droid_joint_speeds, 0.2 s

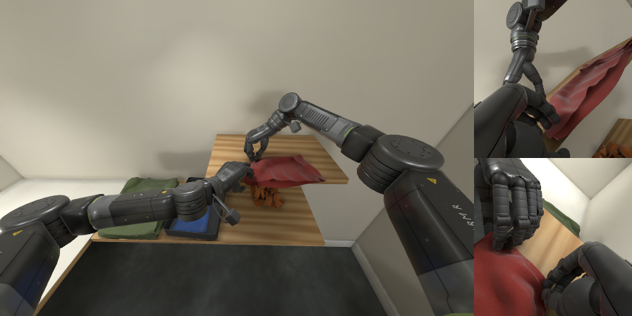R joints 96 19 -90 48 129 -77 -66, 581 -68 352, 0 5 -100, -5 100 5, 0, tips 17 45 123, 21 58 126, 4 53 124, -13 49 121, -28 51 109. L joints 72 37 -83 123 8 -50 72, 473 -31 329, 50 -39 -77, -61 48 -63, 34, tips 15 -22 125, 21 -71 126, 4 -72 126, -12 -67 122, -27 -73 109. Torso joints 398. Base. Head 0 35. Camera 81 0 706, 81 0 -58, 0 -100 0

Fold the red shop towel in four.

[0.00, 0.00, 0.00, 0.00, 0.00, 0.00, 0.00, 1.00, 0.000, 0.000, 0.000, 0.000, 0.000, 0.000, 0.000, 0.000, 0.000, 0.000, 0.000, 0.000, 0.000, 0.000, 0.000, -0.03, -0.02, 0.03, -0.02, -0.06, 0.02, 0.03, 0.75, 0.000, -0.016, 0.000, 0.000, 0.015, 0.001, 0.000, 0.016, 0.001, 0.000, 0.019, 0.000, 0.000, 0.012, 0.000, 0.000, 0.000, 0.000, 0.00, 0.00, 0.00]
